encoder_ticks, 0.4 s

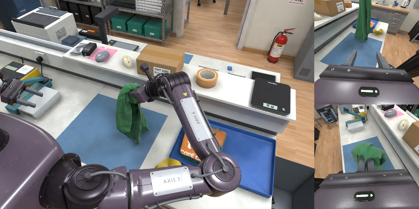R joints 77 59 -65 107 -56 21 69, 524 -80 364, 19 78 -60, 97 -24 0, 5. L joints 65 110 -83 113 -32 59 45, 377 339 301, 28 -86 -42, -95 -31 0, 59. Torso joints 859. Base. Camera -42 -437 975, 64 28 -72, 40 -92 -1
2925,2714,1303,3263,1410,2289,2837,5,2787,3297,1109,3328,1683,2717,2557,59,859,0,0,2048

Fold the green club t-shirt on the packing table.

2903,2755,1390,3403,1550,2227,3020,4,2787,3296,1109,3328,1683,2717,2557,59,859,0,0,2048
